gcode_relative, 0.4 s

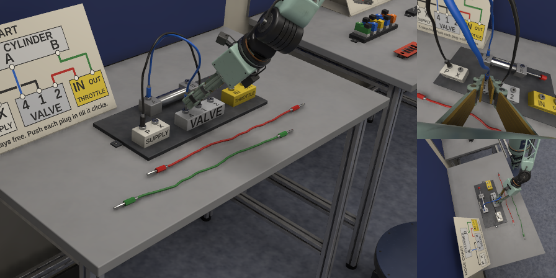R 779 -544 97, 12 -63 -77, -98 -20 1, 12. Camera 1991 543 977, -65 -55 -52, -68 73 8

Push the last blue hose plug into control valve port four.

G91 G1 X-0.3 Y-0.7 Z-9.6 A-0.1 B-0.1 C0.0 S0.0
